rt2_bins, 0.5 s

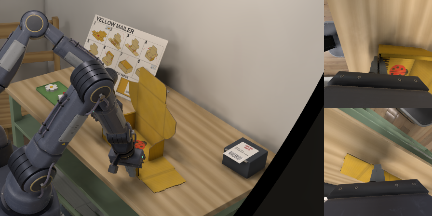R 425 -199 35, 35 11 -93, -55 83 -11, 0. L 479 44 50, 0 -1 -100, 99 -10 0, 3. Base. Camera -441 -1342 1161, 56 65 -51, 78 -62 7

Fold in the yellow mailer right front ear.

0 174 145 126 123 148 191 255 128 128 127 128 128 128 255 128 128 128
